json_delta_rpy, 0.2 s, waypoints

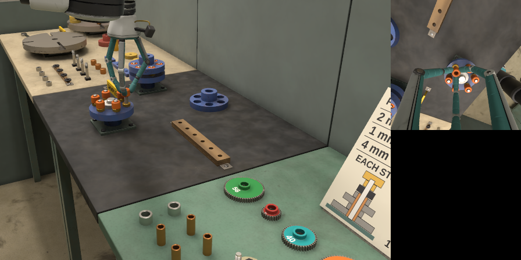R 546 -4 106, -4 0 -100, -100 0 4, 15, tips 0 -13 197, 12 8 198, -13 8 198. Base. Camera 178 -1050 524, 44 78 -44, 88 -48 1

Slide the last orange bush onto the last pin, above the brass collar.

{"arm": {"position": {"x": 0.0, "y": -0.3, "z": -9.4}, "rotation": {"roll": -0.1, "pitch": -0.1, "yaw": 0.0}, "grip": 0.29, "thumb": {"thumb_x": 0.0, "thumb_y": 33.2, "thumb_z": -15.6}, "index": {"index_x": -45.9, "index_y": -27.0, "index_z": -29.9}, "middle": {"middle_x": 46.9, "middle_y": -26.1, "middle_z": -30.0}}, "base": {"forward": -0.4, "left": 0.1, "turn_left": 0.0}}
